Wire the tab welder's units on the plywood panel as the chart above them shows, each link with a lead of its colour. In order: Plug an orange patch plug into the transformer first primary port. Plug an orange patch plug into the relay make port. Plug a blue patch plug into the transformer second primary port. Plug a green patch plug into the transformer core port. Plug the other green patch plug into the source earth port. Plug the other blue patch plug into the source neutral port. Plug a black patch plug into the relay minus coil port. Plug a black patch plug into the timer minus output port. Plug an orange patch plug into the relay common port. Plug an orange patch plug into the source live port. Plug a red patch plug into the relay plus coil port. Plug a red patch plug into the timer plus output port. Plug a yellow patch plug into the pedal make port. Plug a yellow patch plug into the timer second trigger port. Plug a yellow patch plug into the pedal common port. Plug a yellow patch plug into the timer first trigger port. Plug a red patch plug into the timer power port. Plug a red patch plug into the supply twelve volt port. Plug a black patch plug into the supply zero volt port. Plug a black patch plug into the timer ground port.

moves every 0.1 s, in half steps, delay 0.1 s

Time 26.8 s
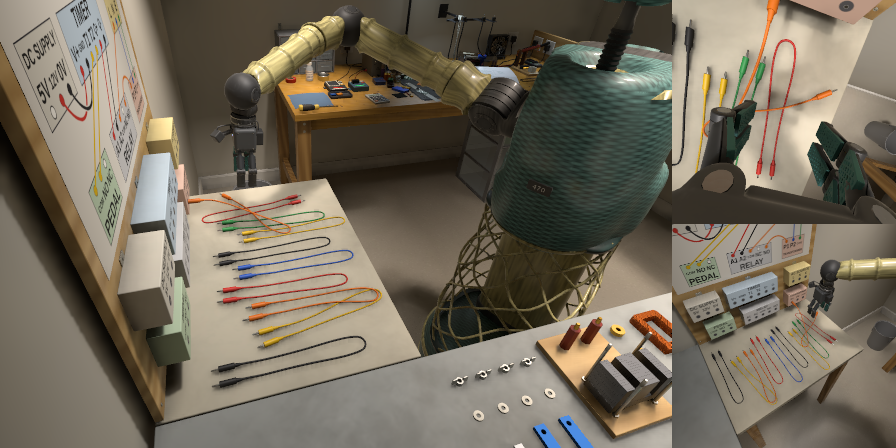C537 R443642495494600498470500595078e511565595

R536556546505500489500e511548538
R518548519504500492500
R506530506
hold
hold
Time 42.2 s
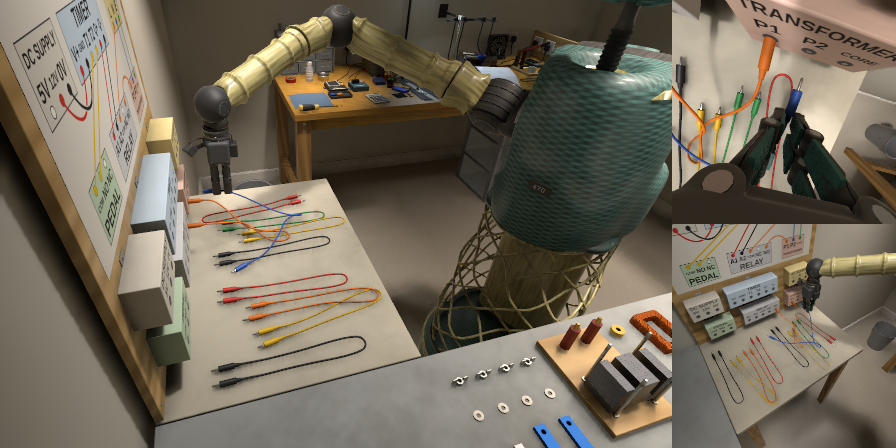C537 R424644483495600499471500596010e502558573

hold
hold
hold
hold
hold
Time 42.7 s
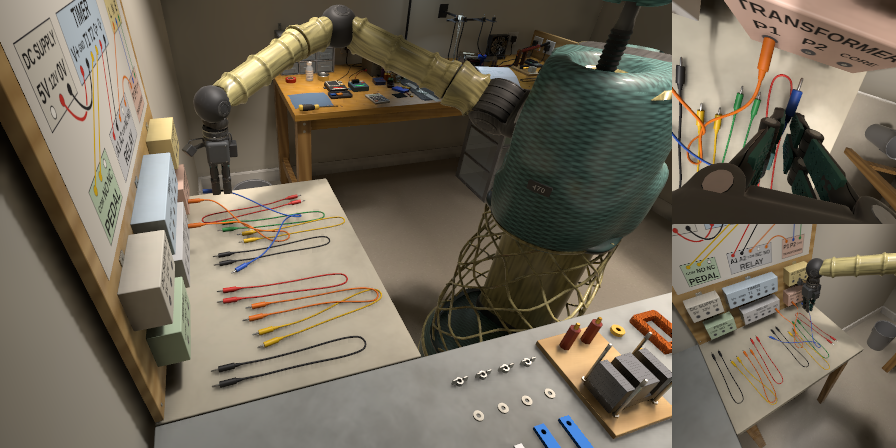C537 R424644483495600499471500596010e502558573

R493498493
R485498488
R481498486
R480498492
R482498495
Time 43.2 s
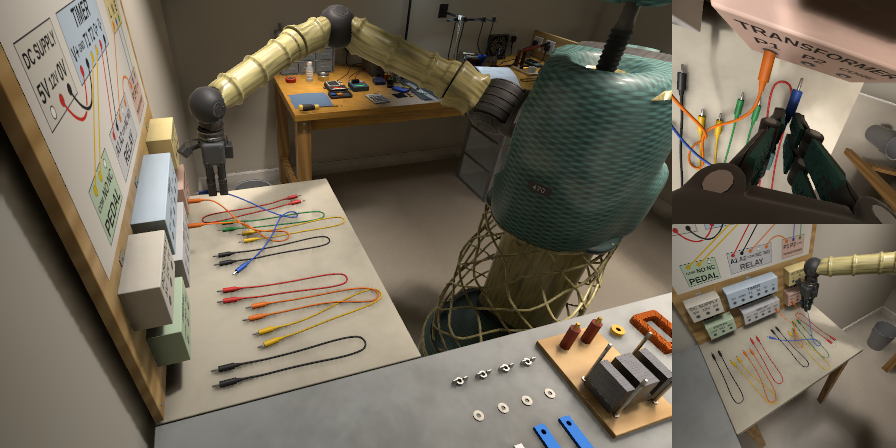C537 R421644481496600499471500596010e501558569

R488498496
R489496495
R492498496
hold
hold
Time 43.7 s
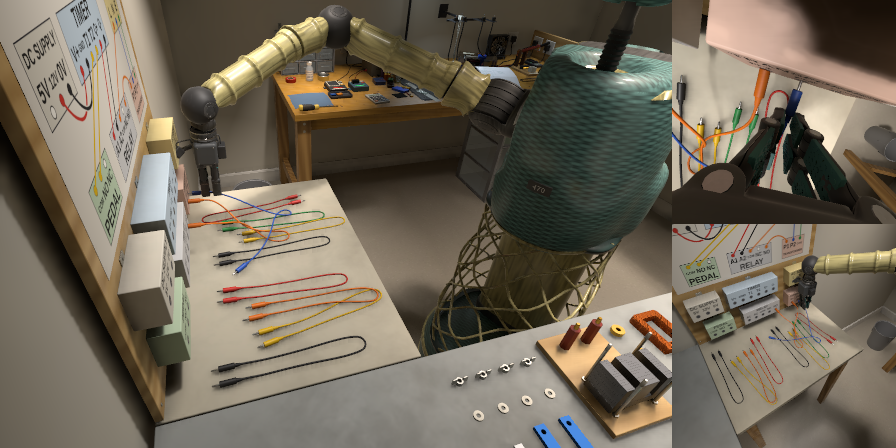C537 R417644480496600499471500596010e500558566

hold
R493498497
R488498496
R485498496
R485498496
R484498494
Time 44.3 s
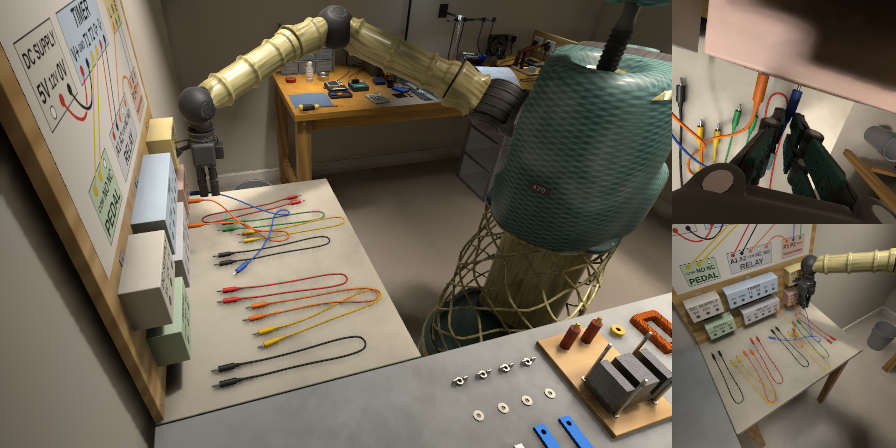C537 R416644480497600499471500596010e499558564

R484500494
hold
hold
R496500498
R500500500499500503514
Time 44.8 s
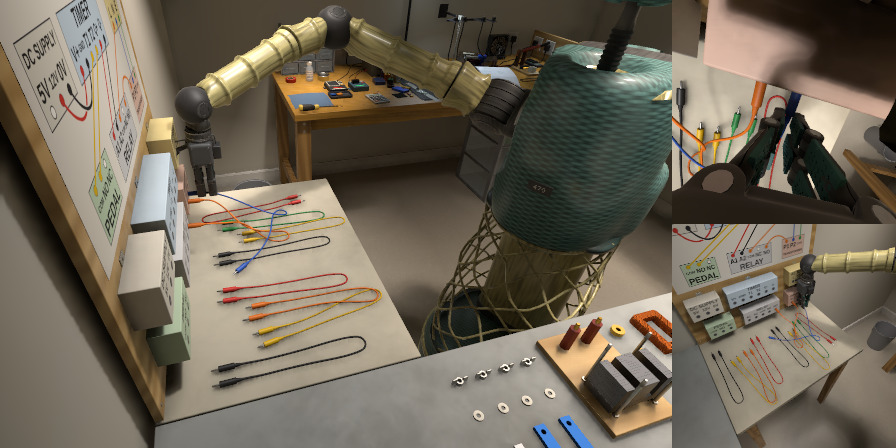C537 R415644480497600499471500596010e499558563

hold
hold
hold
hold
hold
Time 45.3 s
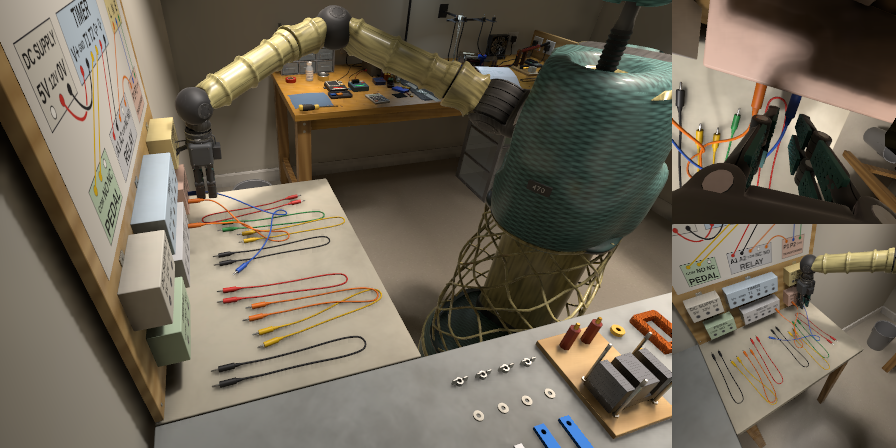C537 R415644479496600499471500596024e499557564

hold
R506472501e504496509
R516446502e511488519
R548438506e520482540
R579450509e528484559
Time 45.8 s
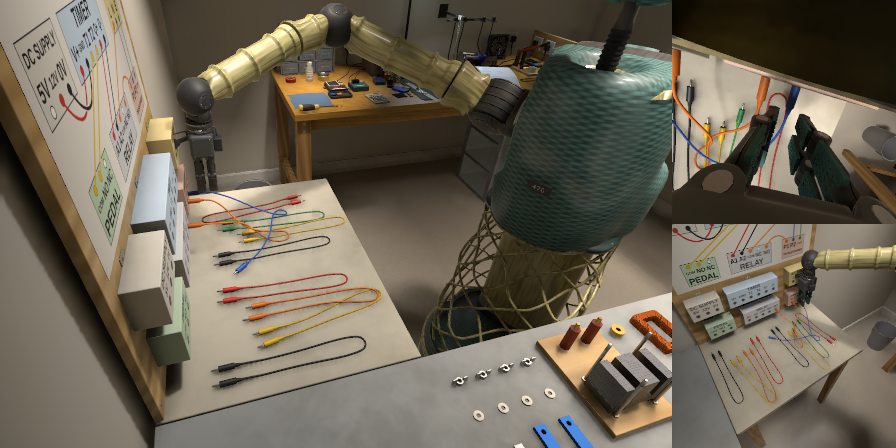C537 R419635480495600499471500596024e502555569

R605476509501502497500e529496567
R620506503e526508567
R627520499502504496500e522514560
R626524497502504496540e519518553
R628526496499502496540
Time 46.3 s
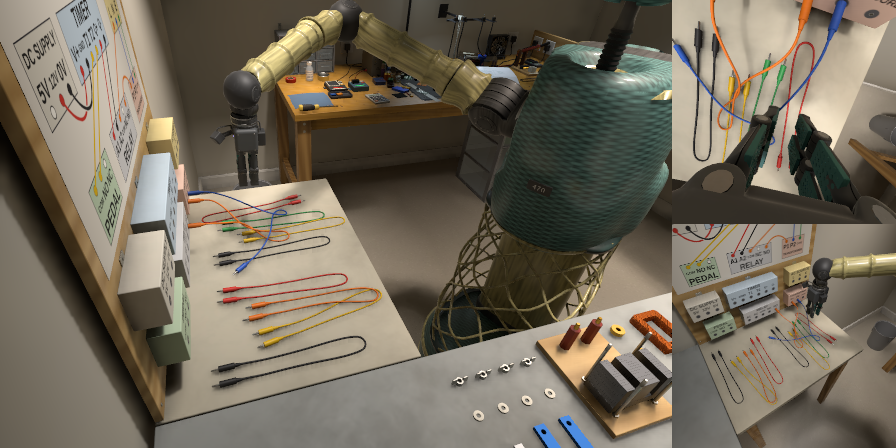C537 R451636481496600499474500596025e509557586

R628526496499502496540
R625528495501504494540
R624530494e508522526
R619534494502502496500
R606538496501502497500
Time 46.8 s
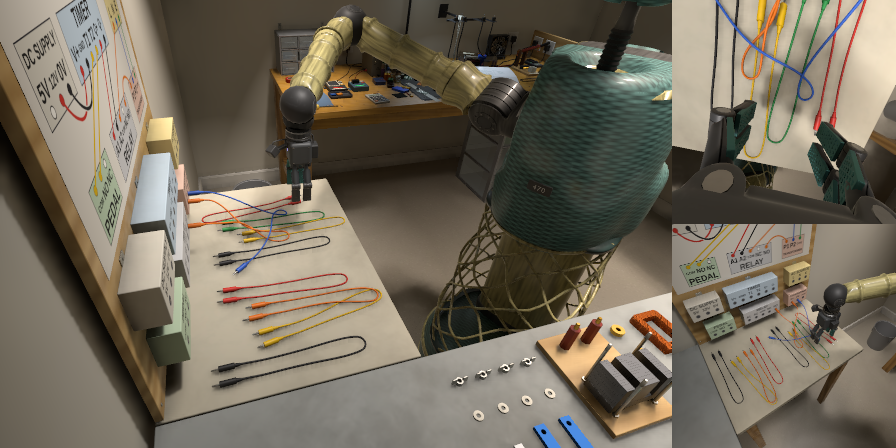C537 R484644480498600500476500597078e512562595

R573542497499502496500
R538544499
R513530498501502497500
hold
hold
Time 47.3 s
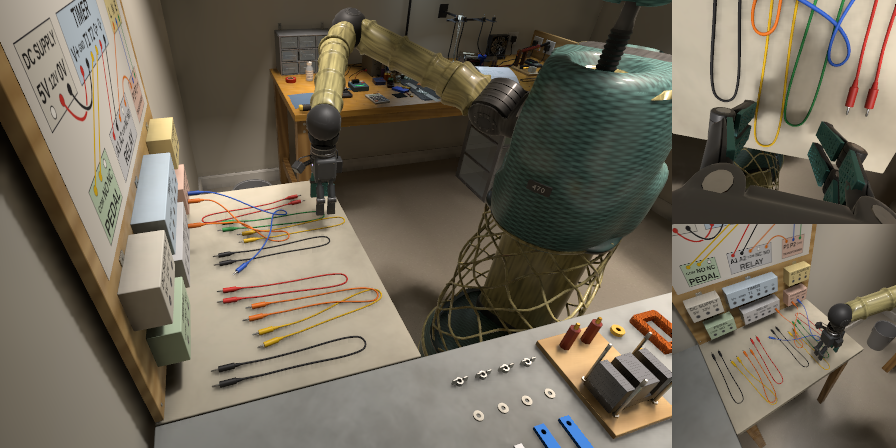C537 R494652479500600500478500597078e511563594

hold
hold
R500500500
hold
hold
R487502509500500500460
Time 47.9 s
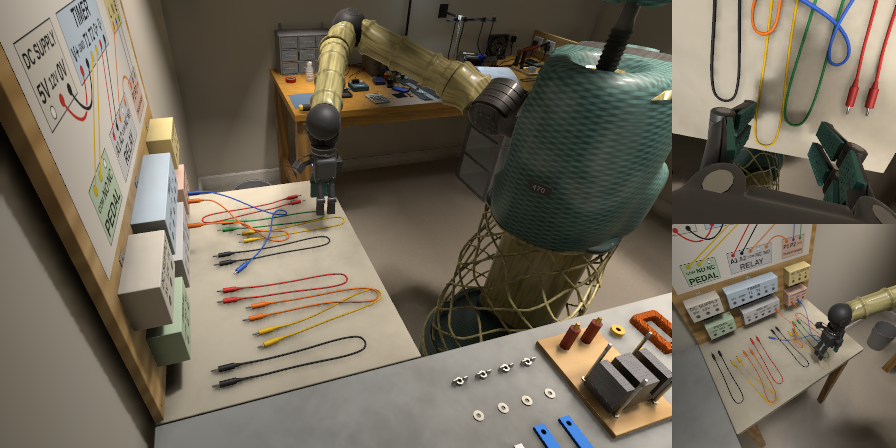C537 R494652479500600500478500597078e511563595

R469506519500500500460e503526519
R456510527500500500460
R453514530500500500460
R464526522500500500474
R482536512
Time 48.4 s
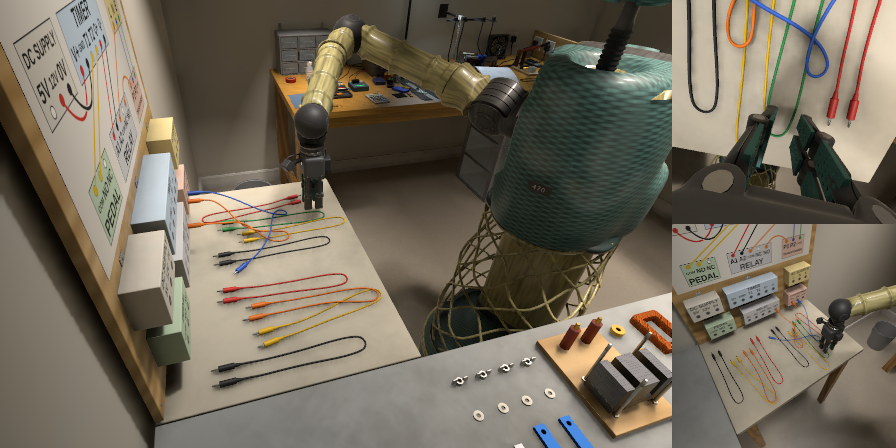C537 R484655485500600499478501597021e513570600

R493536504
R498528501
R502520499
R502512499
R502506499
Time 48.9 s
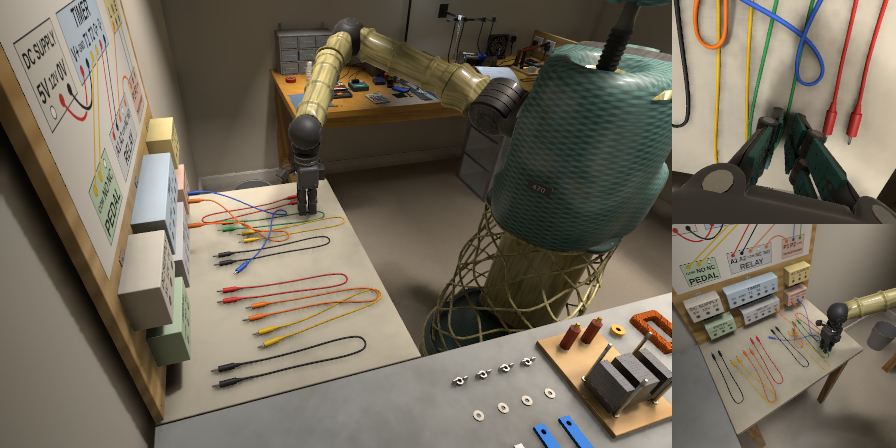C537 R483663486500600500478500597014e512571598

R500504500501500502493
R500504500500500500493
R502504499500500500490e499510503
Re499510503
hold
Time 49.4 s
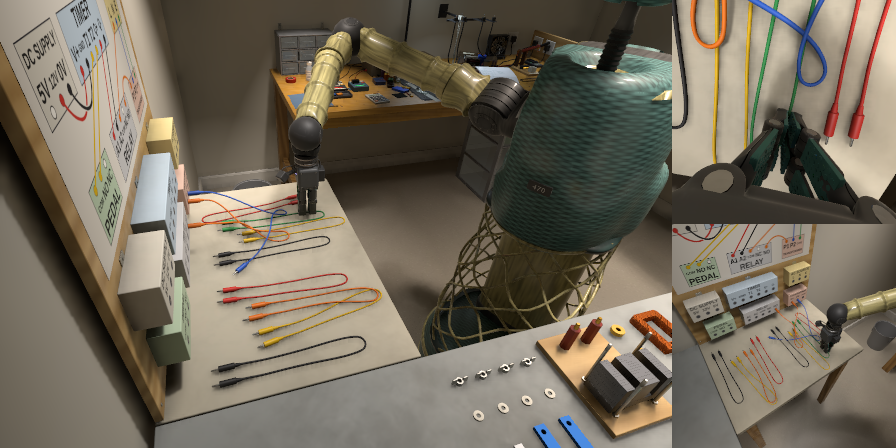C537 R483663486500600500478500597004e511572598

hold
hold
hold
hold
R522496507
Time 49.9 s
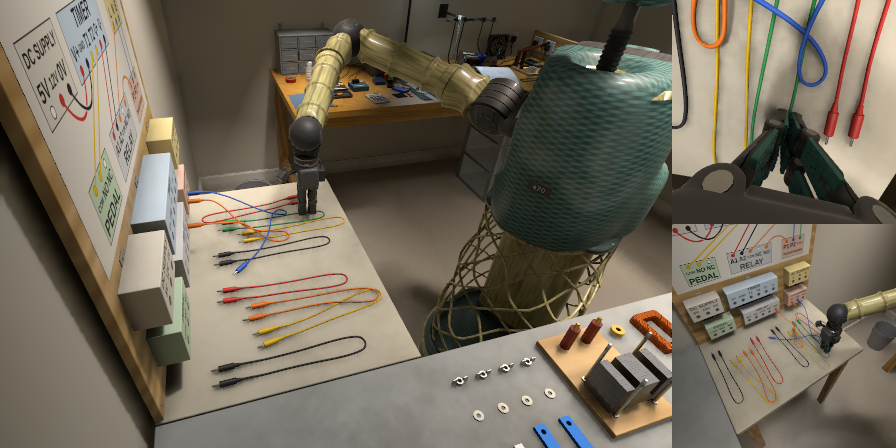C537 R483663486500600500478500597003e511572598

R547490516
R571490527
R587494533
R596498534
R597500533
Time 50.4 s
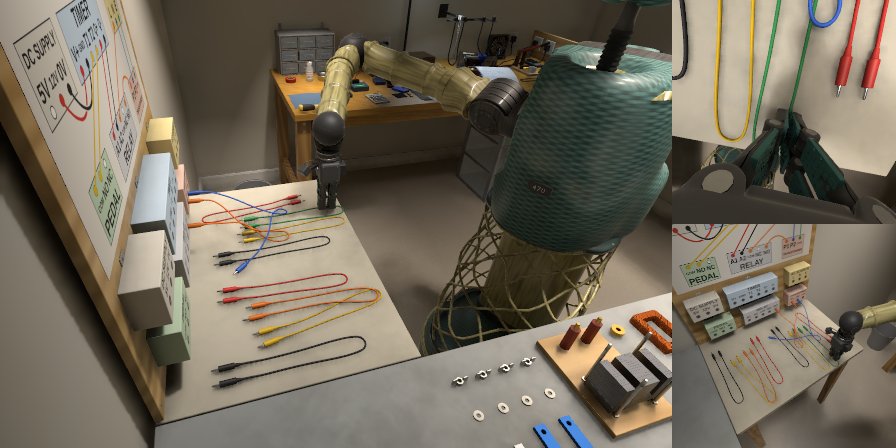C537 R502661494499600499478500597003e519591613

R596500534e536618543
R594500535e539590536
R583502533e536566529
R562504523502500499519e525536519
R528504510e510504510
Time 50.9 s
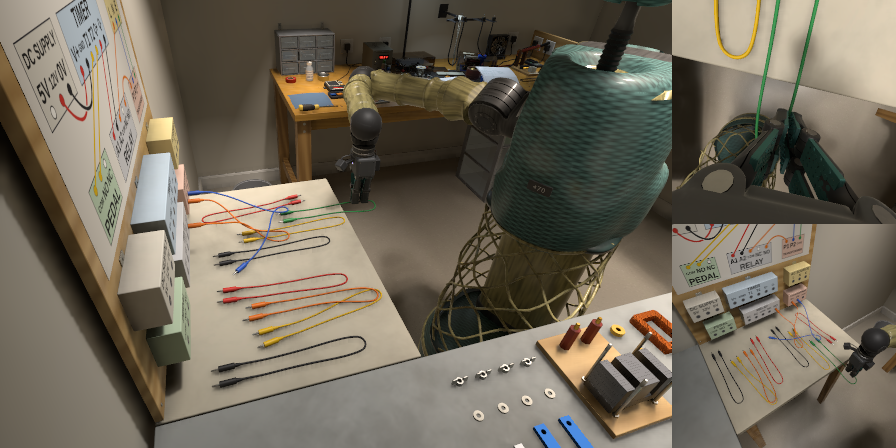C537 R524661502499600499477500597009e528615621

R509504503
hold
hold
hold
hold
